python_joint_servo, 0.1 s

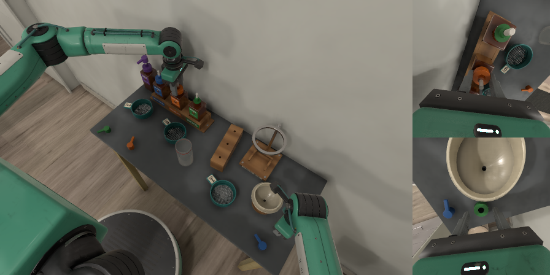R joints 110 92 -128 113 -98 74 -50, 417 -534 825, 0 0 -100, 95 -30 0, 54. L joints 89 14 -92 74 89 -88 155, 670 15 917, 0 1 -100, -100 -9 0, 38. Torso joints 590. Base. Camera 175 -392 1617, 44 25 -86, 49 -87 0
right.servo_j([1.920, 1.600, -2.225, 1.975, -1.710, 1.290, -0.867])
right.gripper.move(0.054)
left.servo_j([1.552, 0.241, -1.600, 1.289, 1.554, -1.534, 2.712])
left.gripper.move(0.038)
torso.move(0.590)
base.move(0.000, 0.000, 0.000)

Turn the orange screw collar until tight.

right.servo_j([1.921, 1.602, -2.224, 1.976, -1.709, 1.292, -0.868])
left.servo_j([1.557, 0.240, -1.604, 1.290, 1.559, -1.531, 2.304])
left.gripper.move(0.035)
